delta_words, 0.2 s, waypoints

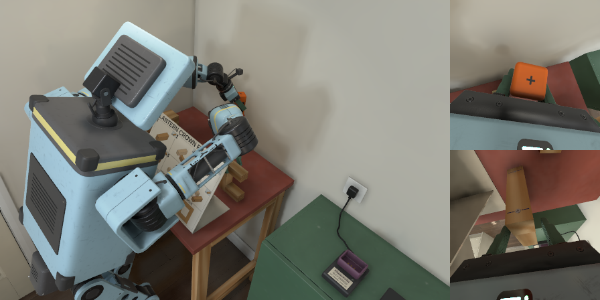R 108 929 993, 32 87 -38, 74 2 67, 64. L 142 826 1292, 62 77 17, 26 0 -97, 42. Base. Camera 1072, 5 65 76, 100 -8 0

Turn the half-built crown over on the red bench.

R right 1 down 1 near 1 tipaway 4 tipleft 3 L up 1 ccw 1 close 10 B499500500
